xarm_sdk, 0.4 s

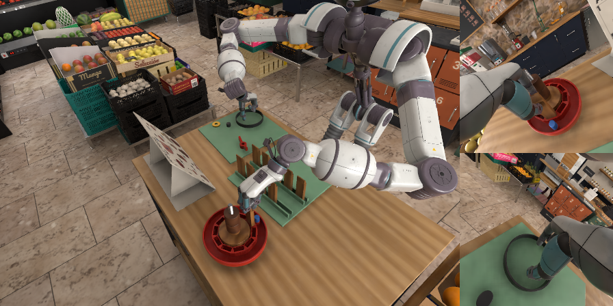R 408 -336 913, -1 -1 -100, -97 -26 1, 43, tips 21 14 154, 21 101 155, 8 54 93. L 827 225 1017, 20 -1 -98, -98 -4 -20, 4, tips 21 -40 153, 24 -74 156, 9 -56 79. Base. Camera 1136 698 1806, -36 -64 -68, -82 56 -10
right.set_servo_cartesian([407.5, -335.6, 913.1, 179.2, -0.1, -75.0])
right.set_gripper_position(306)
right.move_thumb(20.9, 14.5, 153.5)
right.move_index(21.4, 101.0, 154.9)
right.move_middle(8.4, 54.4, 92.9)
left.set_servo_cartesian([826.5, 224.7, 1016.9, -168.5, -1.2, -87.8])
left.set_gripper_position(30)
left.move_thumb(21.2, -40.4, 152.6)
left.move_index(23.9, -73.8, 155.6)
left.move_middle(8.8, -56.1, 78.8)
base.move(0.0, 0.0, 0.0)

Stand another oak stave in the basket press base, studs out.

right.set_servo_cartesian([407.3, -336.0, 913.3, 179.2, -0.1, -75.0])
right.set_gripper_position(307)
right.move_thumb(21.4, 14.5, 153.5)
right.move_index(21.5, 101.5, 154.9)
right.move_middle(8.4, 54.4, 93.0)
left.set_servo_cartesian([780.0, 211.4, 1064.8, -171.3, -0.7, -85.6])
left.set_gripper_position(95)
left.move_thumb(21.1, -34.7, 153.6)
left.move_index(22.9, -81.8, 154.5)
left.move_middle(8.8, -54.5, 87.3)
